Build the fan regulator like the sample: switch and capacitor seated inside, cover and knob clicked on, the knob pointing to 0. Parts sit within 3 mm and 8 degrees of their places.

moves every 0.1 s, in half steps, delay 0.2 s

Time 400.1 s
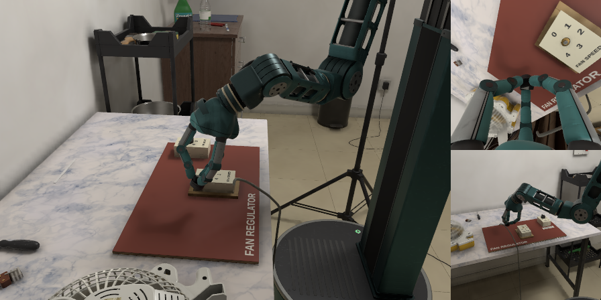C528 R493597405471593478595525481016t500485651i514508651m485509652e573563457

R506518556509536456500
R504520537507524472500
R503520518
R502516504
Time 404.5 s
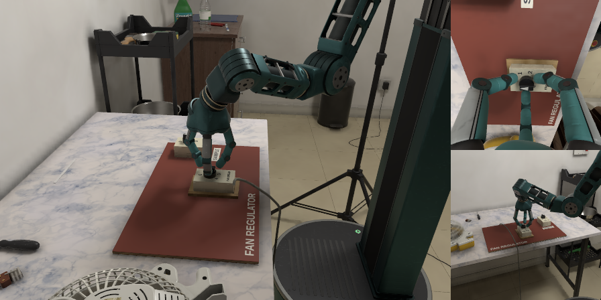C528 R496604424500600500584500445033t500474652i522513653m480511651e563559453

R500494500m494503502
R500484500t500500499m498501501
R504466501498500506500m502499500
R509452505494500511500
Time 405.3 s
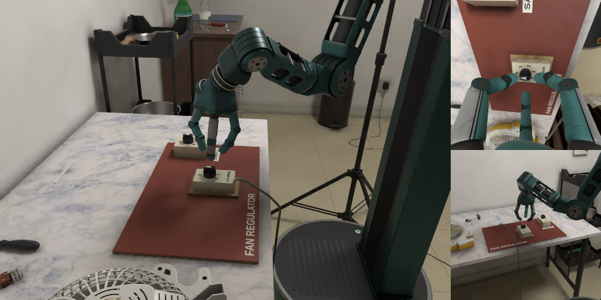C528 R499593425489599494584506445035t500475652i522513653m477513653e567560455

R526452513488500521500m501500500
R515470507494498511500
R506486502
R502496501500500500500
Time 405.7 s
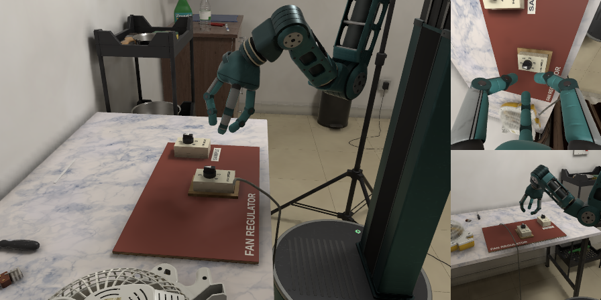C528 R504580428470594484581517444035t500475652i522513653m478513653e578565462

hold
hold
hold
hold
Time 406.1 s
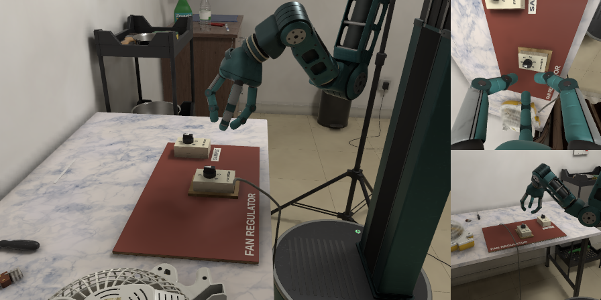C528 R505579428470594484581517444035t500475652i522513653m478513653e578565463

hold
hold
hold
hold
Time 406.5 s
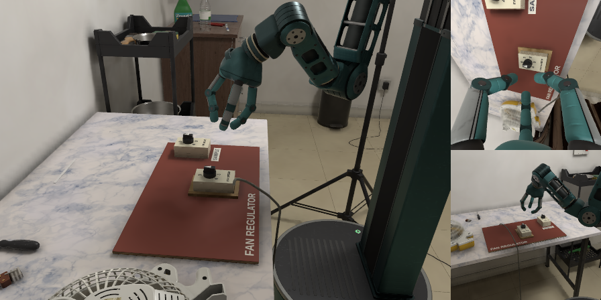C528 R505579428470594484581517444035t500475652i522513653m478513653e578565463

done
